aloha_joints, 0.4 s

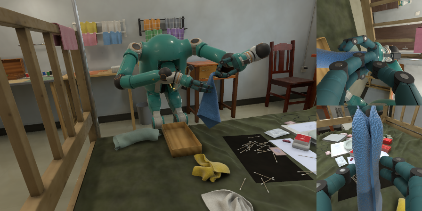R joints 79 41 -41 93 73 -32 74, 642 67 376, 43 85 -31, 89 -45 1, 36, tips 0 -28 145, 12 25 147, -12 25 147. L joints 94 40 -14 47 108 -96 95, 659 101 450, -12 -92 -38, -23 -34 91, 0, tips 0 0 143, 12 2 145, -12 -5 148. Torso joints 302. Base. Camera 1448 -365 597, -93 19 -32, 22 97 -6
[1.645, 0.702, -0.249, 0.819, 1.890, -1.678, 1.653, 0.00, 0.000, 0.000, 0.143, 0.012, 0.002, 0.145, -0.012, -0.005, 0.148, 1.383, 0.722, -0.714, 1.630, 1.275, -0.554, 1.299, 0.28, 0.000, -0.028, 0.145, 0.012, 0.025, 0.147, -0.012, 0.025, 0.147, 0.302, 0.000, 0.000, 0.000]

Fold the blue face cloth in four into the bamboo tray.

[1.645, 0.702, -0.249, 0.819, 1.890, -1.678, 1.656, 0.00, 0.000, 0.000, 0.143, 0.012, 0.004, 0.144, -0.012, 0.002, 0.145, 1.383, 0.723, -0.715, 1.629, 1.275, -0.554, 1.298, 0.18, 0.000, -0.021, 0.145, 0.012, 0.018, 0.147, -0.012, 0.017, 0.147, 0.302, 0.000, 0.000, 0.000]
